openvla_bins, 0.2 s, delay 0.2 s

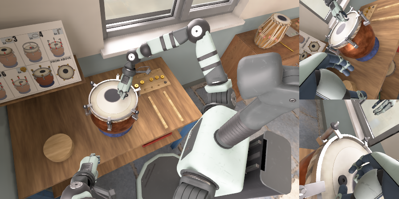R -121 -24 901, -13 54 83, -38 75 -55, 16, tips 13 19 91, 14 60 91, 5 36 62, -8 34 55. L -193 253 634, -10 54 84, 9 84 -53, 43, tips 13 -12 105, 20 -67 105, 5 -67 105, -8 -34 55. Base. Camera 1012, 13 -54 -83

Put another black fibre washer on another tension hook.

129 129 130 128 128 128 54 128 128 128 128 128 128 128 128 128 128 128 128 128 128 128 128 128 128 136 128 128 128 128 128 128 128 128 128 128 128 128 128 128 128
